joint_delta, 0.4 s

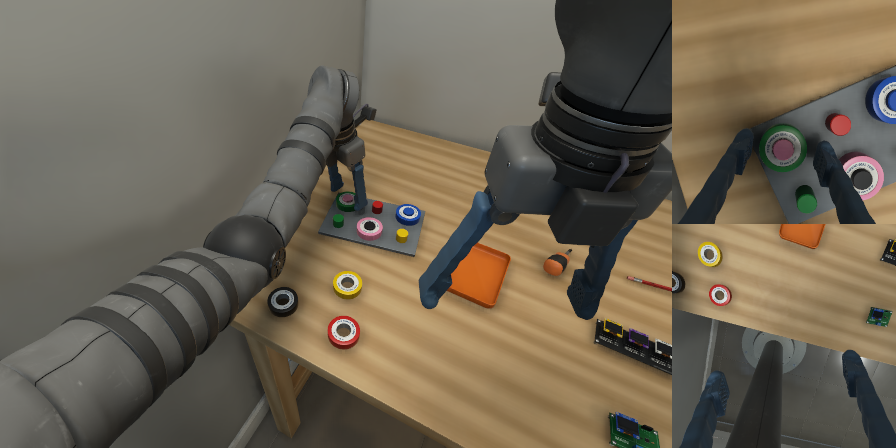R joints 108 34 -75 127 -106 124 -133, 327 -94 293, 0 0 -100, 13 -99 0, 124. L joints 62 -7 -3 44 143 122 108, 734 126 44, 13 -11 -98, -63 -78 0, 68. Camera 100 17 580, 70 15 -70, 21 -98 0

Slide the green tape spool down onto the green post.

L492496511493501477507500
